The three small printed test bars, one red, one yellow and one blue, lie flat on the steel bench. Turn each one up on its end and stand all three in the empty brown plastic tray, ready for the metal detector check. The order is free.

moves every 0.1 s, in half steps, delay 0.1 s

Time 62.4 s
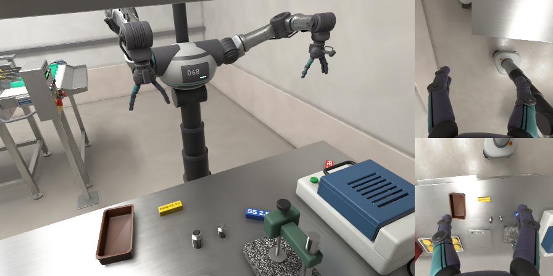C531 R456567409500600500592500539083t500450596i508549597m492549597e434517459 L592577484500600500408500461083t500550596i508451597m492451597e571542535

hold
R500502500 L500502500
R500510500e500512500 L500510500e500512500
R500522500e500524500 L499522502e500524500
R499532502e499534502 L499532502e500534500
R499540502e500540500 L500540500e500540500
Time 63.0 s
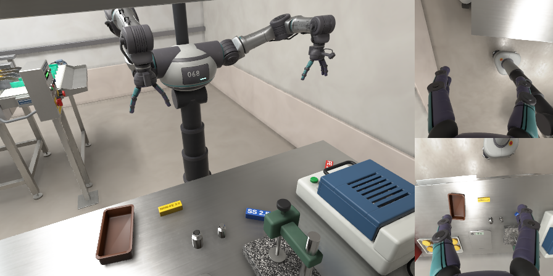C531 R456570409500600500592500539083t500450596i508549597m492549597e434521459 L592580484500600500408500461083t500550596i508451597m492451597e572546535

R500548500e500544500 L500548500e502544501
R500550500e501544498 L500550500e502546501
R500548500e500542500 L500548500e502544501
R500544500e500540500 L500542500e500542500
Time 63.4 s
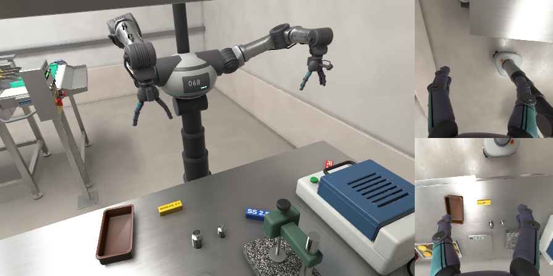C531 R456580409500600500592500539083t500450596i508549597m492549597e434529459 L592590484500600500408500461083t500550596i508451597m492451597e572554535

R498538499e500540500 L498538499e500538500
R497538501e500540500 L498538499e500540500
R499540502e500540500 L499540502e500542500
R502538501e500540500 L499538502e500540500
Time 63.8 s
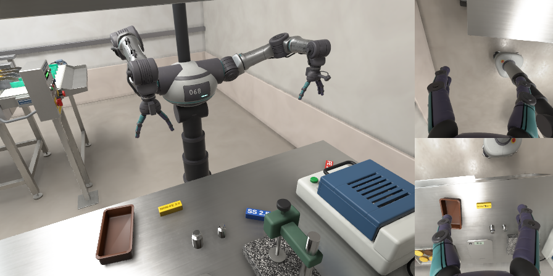C531 R456590409500600500592500539083t500450596i508549597m492549597e434540459 L592600484500600500408500461083t500550596i508451597m492451597e572565535

R500538500e500540500 L500538500e500538500
R498536499e500540500 L500538500e500538500
R500538500e500540500 L500538500e500540500
R499538502e500540500 L500538500e500540500
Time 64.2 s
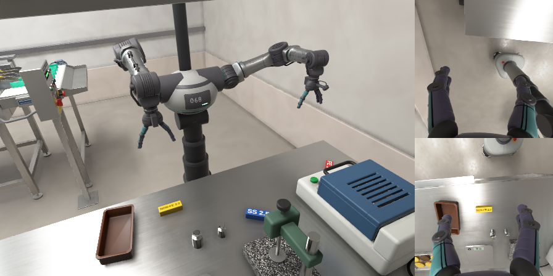C531 R456598409500600500592500539083t500450596i508549597m492549597e434546459 L592608484500600500408500461083t500550596i508451597m492451597e572572535

R499540502e500540500 L500540500e500540500
R500542500e500540500 L500540500e500540500
R500540500e500540500 L499540502e500540500
R500538500e500540500 L499538502e500540500
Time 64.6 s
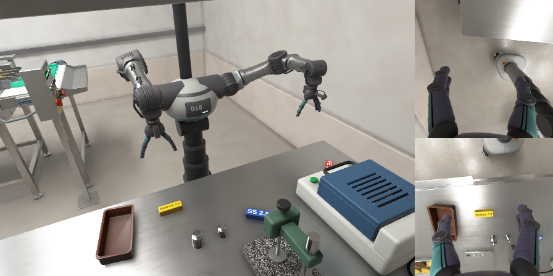C531 R456608409500600500592500539083t500450596i508549597m492549597e434558459 L592618484500600500408500461083t500550596i508451597m492451597e572583535

R500536500e500540500 L500536500e500540500
R500532500e500540500 L500534500e499538497
R500524500e499536502 L500526500e499532497
R499514502e499522502 L500512500e498518499
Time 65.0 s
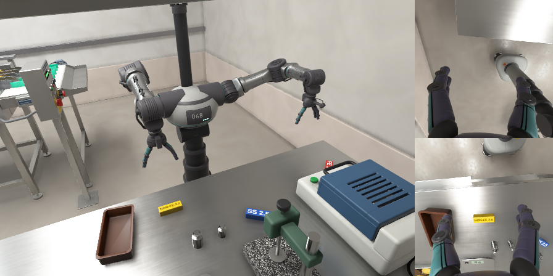C531 R456615409500600500592500539083t500450596i508549597m492549597e433564459 L592625484500600500408500461083t500550596i508451597m492451597e572589535

hold
hold
hold
hold
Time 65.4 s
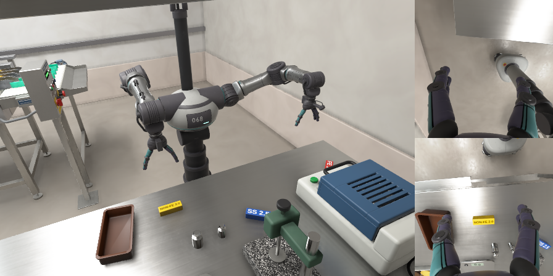C531 R456617409500600500592500539083t500450596i508549597m492549597e433567459 L592626484500600500408500461083t500550596i508451597m492451597e571591535

hold
L501492490492504498500t500497500i500503500m500503500
L505484477484508497500t500493500i500507500m500507500
L513480447470516495500t500491500i500509500m500509500
L518482418458524493500t500490500i500510500m500510500
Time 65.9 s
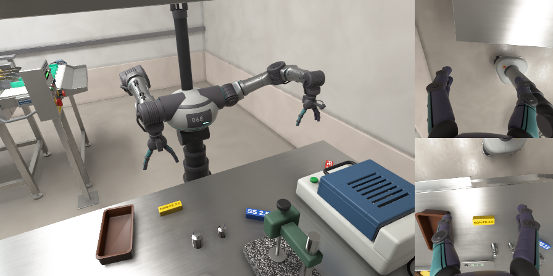C531 R456617409500600500592500539083t500450596i508549597m492549597e433567459 L593624480502600491406498465078t500545596i508456597m492456597e571591533

L524488392452526491500t500491500i500510500m500510500
L529498379449528490500t500492500i500504500m500504500
L526512380448528492500t500494500i500504500m500504500
L524526394450526492500t500499500i500502500m500502500
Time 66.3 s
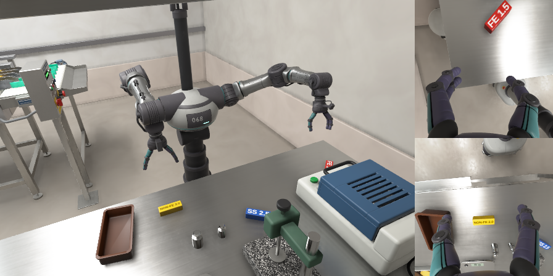C531 R456617409500600500592500539083t500450596i508549597m492549597e433567459 L598622459503592460401496483059t500535596i508465597m492465597e571591524

L517536421457522490500t500494501i500510500m500510500
L510538449465518493500t500503500i500502500m500502500
L504528474478512495500t500500499i500501500m500501500
L501516490490506497500t500496499i500503499m500503499
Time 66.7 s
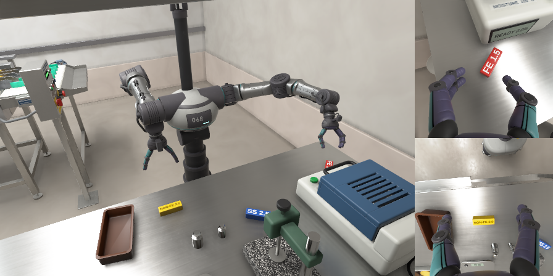C531 R456617409500600500592500539083t500450596i508549597m492549597e433567459 L601629440498574433400499502049t500531597i508471597m492471597e571600515

L499506497496502499500t500485498i500512499m500512499
L499502502t500501500i500499500m500499500
Lt500504500i500495500m500495500
Lt500507500
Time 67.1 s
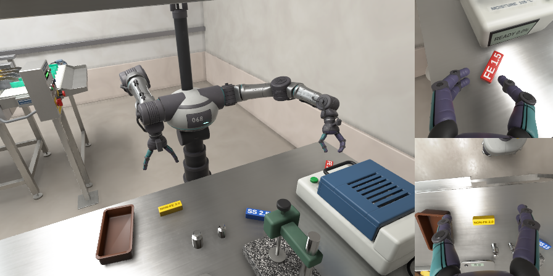C531 R456617409500600500592500539083t500450596i508549597m492549597e433567459 L602631439497571430400500504041t500527596i508474597m492474597e572602515

hold
hold
hold
L492516491t500497500i500502500m500502500
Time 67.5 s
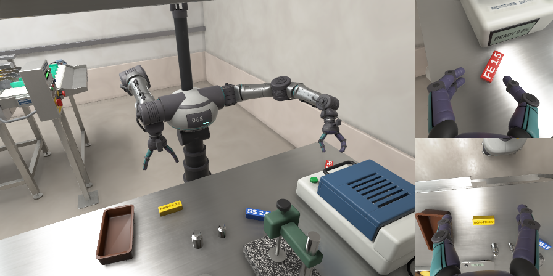C531 R456617409500600500592500539083t500450596i508549597m492549597e433567459 L602631439497571430400500504051t500532596i508470597m492470597e572602515

L486532485t500494500i500505500m500505500
L485542481i500505500m500505500
L486544479t500496500i500505500m500505500
L489532482t500495500i500505500m500505500
